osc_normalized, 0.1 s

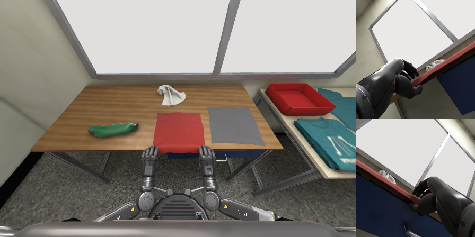R 358 -123 838, 88 3 -47, 47 2 88, 26, tips 15 27 125, 21 68 125, 4 68 125, -12 67 122, -28 69 109. L 357 117 839, 88 -3 -47, -47 1 -88, 28, tips 15 -25 124, 21 -68 125, 4 -68 125, -13 -65 122, -28 -70 109. Base. Head 0 49. Camera 70 0 1445, 66 0 -75, 0 -100 0

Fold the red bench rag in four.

[0.001, -0.003, 0.021, 0.000, 0.000, 0.000, 0.64, 0.000, 0.017, 0.000, 0.000, -0.011, 0.000, 0.000, -0.010, 0.000, 0.000, -0.011, 0.000, 0.000, -0.011, 0.000, 0.003, 0.005, 0.020, 0.000, 0.000, 0.000, 0.56, 0.000, -0.007, 0.000, 0.000, 0.011, 0.000, 0.000, 0.016, 0.000, 0.000, 0.014, 0.000, 0.000, 0.012, 0.000, 0.000, 0.000, 0.000, 0.000, 0.000]
